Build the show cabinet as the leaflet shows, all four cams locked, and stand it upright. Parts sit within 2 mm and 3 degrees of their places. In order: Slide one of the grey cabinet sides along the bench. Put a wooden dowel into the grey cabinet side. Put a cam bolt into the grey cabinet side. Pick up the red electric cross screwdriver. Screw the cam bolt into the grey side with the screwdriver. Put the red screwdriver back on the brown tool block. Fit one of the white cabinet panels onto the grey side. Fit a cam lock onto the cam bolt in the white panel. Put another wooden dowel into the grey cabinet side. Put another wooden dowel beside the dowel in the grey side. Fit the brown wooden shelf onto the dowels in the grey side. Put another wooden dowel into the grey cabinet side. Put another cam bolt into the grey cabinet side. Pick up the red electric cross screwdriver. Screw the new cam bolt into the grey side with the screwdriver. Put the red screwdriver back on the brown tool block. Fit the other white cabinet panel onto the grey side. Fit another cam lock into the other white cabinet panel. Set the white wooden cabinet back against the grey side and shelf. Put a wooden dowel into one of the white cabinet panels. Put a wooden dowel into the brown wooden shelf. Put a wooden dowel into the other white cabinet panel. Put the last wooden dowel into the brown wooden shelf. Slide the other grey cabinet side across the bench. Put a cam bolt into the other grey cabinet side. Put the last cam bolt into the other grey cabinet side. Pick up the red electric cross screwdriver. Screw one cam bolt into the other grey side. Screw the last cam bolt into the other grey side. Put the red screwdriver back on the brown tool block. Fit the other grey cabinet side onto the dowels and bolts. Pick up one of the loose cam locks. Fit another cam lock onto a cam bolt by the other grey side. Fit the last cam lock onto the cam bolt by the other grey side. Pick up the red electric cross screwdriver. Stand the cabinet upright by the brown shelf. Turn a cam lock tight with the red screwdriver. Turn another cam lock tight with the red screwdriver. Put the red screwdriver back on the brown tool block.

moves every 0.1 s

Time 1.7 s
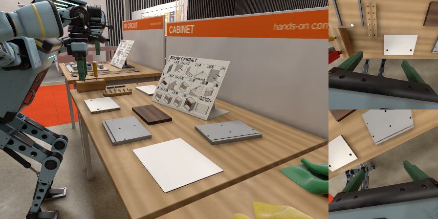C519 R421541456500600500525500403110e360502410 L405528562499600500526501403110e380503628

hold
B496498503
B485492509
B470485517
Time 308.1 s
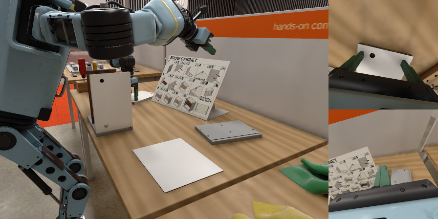C519 R547517459573551546554500416000e470500366 L446593551500600500419500558105e391521604

L471515465500500502500
L478515467500496502500
L488515470499491502500
L501515474499484502500
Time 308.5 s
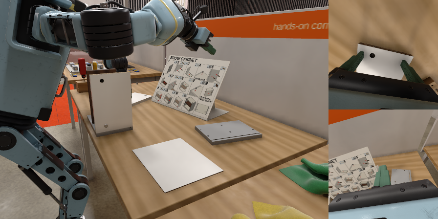C519 R547517459573550546554500416000e470500367 L439593538500600500415500552105e394525600

L512515477500478501500
L519515481500475501500e518513479
L522515484500474501500
L523515487500473501500
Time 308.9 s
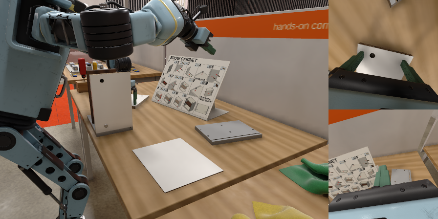C519 R547517458573551546554500416000e470501366 L447593529500600499402500521105e402529592

L523515489500473501500
L524515491500473501500
L524515492500473501500
L524515494500472501500
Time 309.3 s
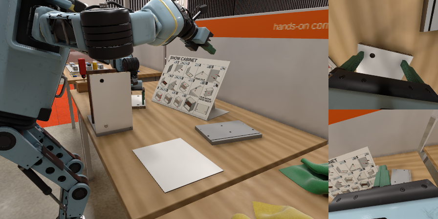C519 R547517458573550546554500416000e470501366 L457593525500600499401499483105e408532584

L524515496500472501500
L523515499501473501500
L521515501501475501500
L516515502500481501500
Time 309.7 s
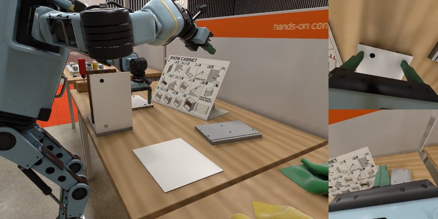C519 R547517458573550546554500416000e470501366 L467593523499600500415499448105e413533577

L510515502500487501500
hold
hold
hold
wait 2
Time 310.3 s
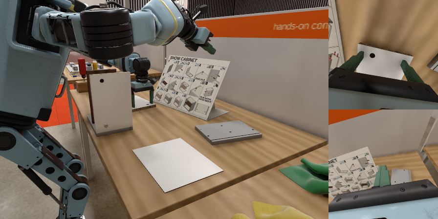C519 R547517458573550546554500416000e470501366 L470593523500600499420499440105e413534576

L497515503500495501500
L493515503500491501500
L487515504501486501500e491507505
L481515503501481501500
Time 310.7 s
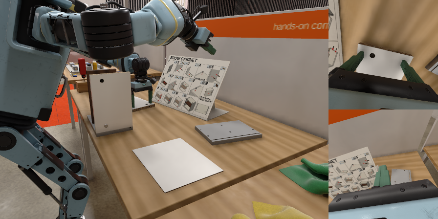C519 R547517459573551546554500416000e470500366 L469593524500600499427499431105e412534577

L476515503501477501500
L474515504501476501500
L473515506501476501500
L471515507501476502500
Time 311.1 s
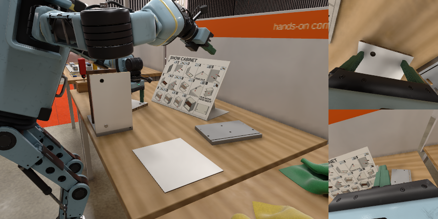C519 R547517458573550546554500416000e470500366 L459593525500600499455499411105e406538581

L470515508501476501500
L469515508501476501500
L467516508501477502500e476514512
L465515509501477502500
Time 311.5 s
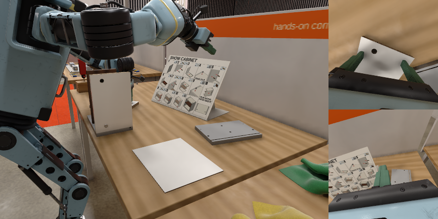C519 R547517458573550546554500416000e470500366 L448592527500600499489499401106e398543586

L463516509501476502500
L462516509501476501500
L460516509501477502500
L461516509501477502500
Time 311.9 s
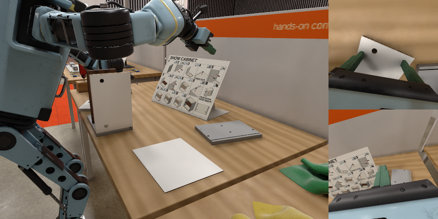C519 R547517458573550546554500416000e470501366 L434592530500600499524499403106e387548590

L461516508501478502500
L463516508501480502500
L470516506501485502500
L478516505501491502500
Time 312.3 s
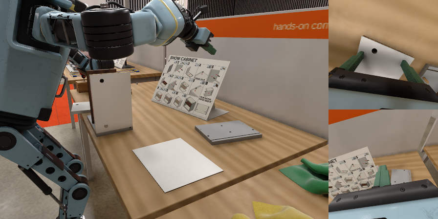C519 R547517458573550546554500416000e470501366 L423592531500600499548500412106e376551593

L487516503501495502500
hold
L494516502
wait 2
L491516499501498502500
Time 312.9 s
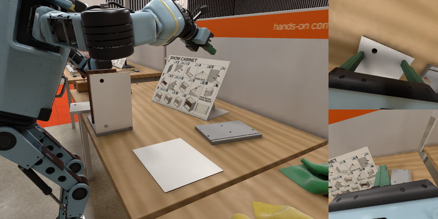C519 R547517458573551546554500416000e470501366 L420592532500600499552500415106e374551593

L489516496501497502500
L489516494501497502500e496505496
L490516494501497502500
hold
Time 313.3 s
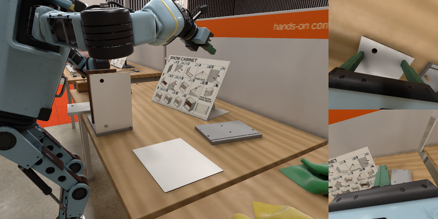C519 R547517459573551546554500416000e470500367 L417592529500600499556500417106e374552592

hold
L496516501
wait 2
L496513501
L497508500501500501500e502497503
L501500499e511490505
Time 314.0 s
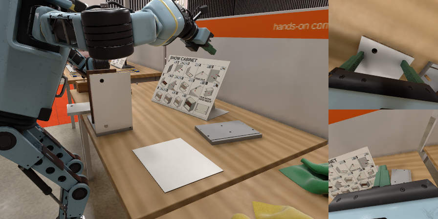C519 R547517459573551546554500416000e470501366 L417592529500600499556500417106e375552593

L506492498501500500500e519485505
L515484496e528479504
L520482495e531476503
L518487496e524482500
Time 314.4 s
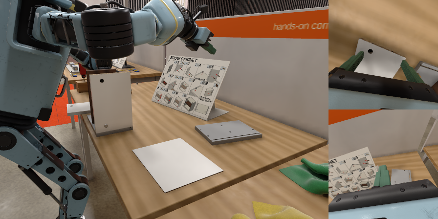C519 R547516459573550546554500416000e470500366 L422587528500600500556500417106e385544595

L511493498
L505497499
hold
hold
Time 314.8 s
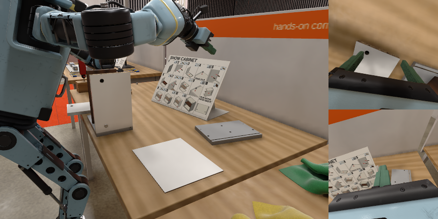C519 R547517459573551546554500416000e470500366 L425585527500600500556500417106e389542594

hold
hold
hold
L500502501
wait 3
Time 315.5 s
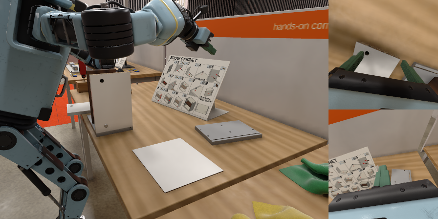C519 R547517459573551546554500416000e470500366 L425585528500600500556500417106e388542594

B498499500
B489497500
L499500499 B477494500
B465491500
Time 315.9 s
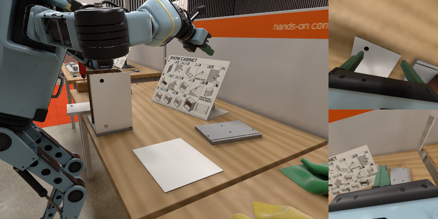C519 R543517455573551546554500416000e467500363 L421586523499600500556500417106e385542591

B455488500
B447486500
B441485500
B438485499
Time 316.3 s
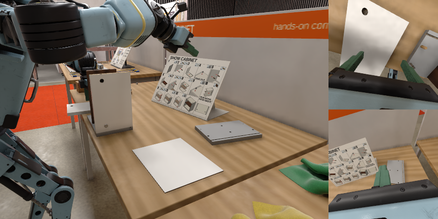C519 R525517438573551546554500416000e450500348 L403585507500600500556500417106e368542576

B437485499
B440485500
B445486500
B451487500
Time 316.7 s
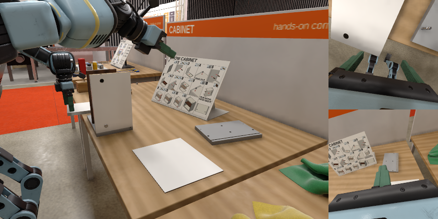C519 R507517422573550546554500416000e430500330 L385585491500600501556500417106e348542558

B460489500
B471492500
B483496500
hold
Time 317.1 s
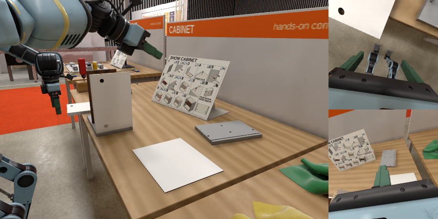C519 R496517412573550546554500416000e419500320 L374585481500600501556501417106e338542548

hold
hold
hold
hold
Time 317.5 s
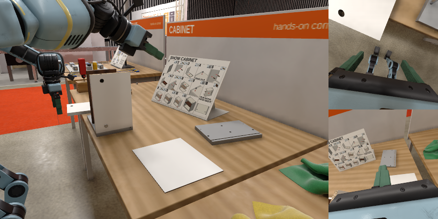C519 R497517413573551546554500416000e420500321 L375585482500600500556500417106e338542548

hold
hold
L495504500502503498460
L487509500505506496460
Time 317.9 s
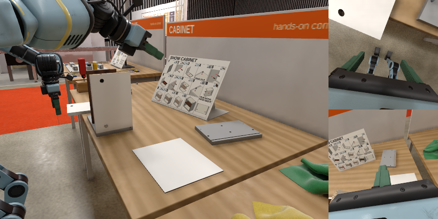C519 R497517413573551546554500416000e420500321 L374587481502600503554501416095e338542548

L479516501509512493460
L475521503512518490463
L481523509515521489500
L490522514518523489500
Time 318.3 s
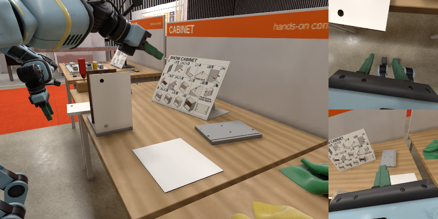C519 R497517413573551546554500416000e420500320 L365595484519596519530513406051e334544548

L497519518520524489500e505495501
L501515519520524490500e509492501
L502511518521524491500
L501508515522524492500
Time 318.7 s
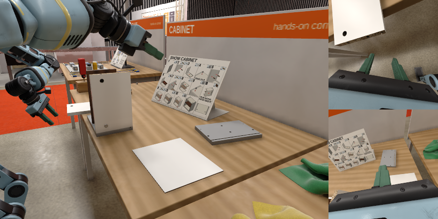C519 R497517413573551546554500416000e420500320 L365602492542583536499540408051e337542548

L499504512523523493500
L497501509523522493500e504506492
L495497506524522493500e490514494
L493495504524521494500e470523499
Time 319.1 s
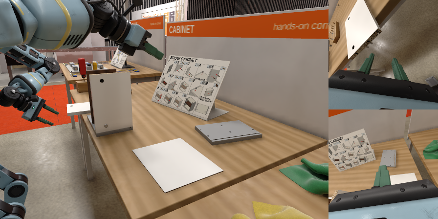C519 R497517412573551546554500416000e420500320 L363601495564564544477570432051e338545546

L494492503525521494500e460524503
L498489503526520493500e467516504
L508486505525519492500e478503506
L517485508523517493500e484495510
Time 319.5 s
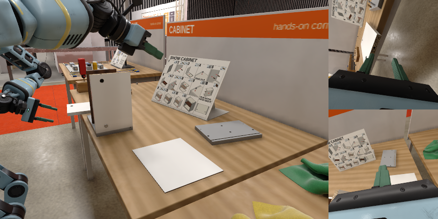C519 R497517413573550546554500416000e420500320 L363597496580543543470589466051e325551547

L519488509518512494500e487494511
L515492507511508496500e489495509
L508496504505504498500e494497505
hold
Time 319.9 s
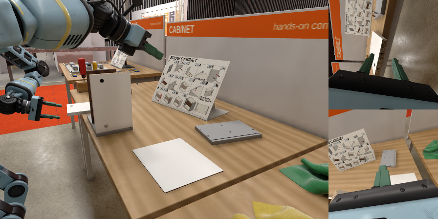C519 R497517413573551546554500416000e420500320 L369594500587531538472595487051e320549551

hold
L500500500500500500500
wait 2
L504500501502499496500e495506497
L508501502505498490500e489512492
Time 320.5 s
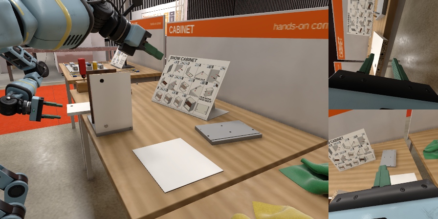C519 R497517413573551546554500416000e420500320 L370594500588528539475596489051e320550550

L512502504507496484500e487518487
L516502506509496481500e488519484
L519502509507497486500e490514488
L521500511504498492500e493506495
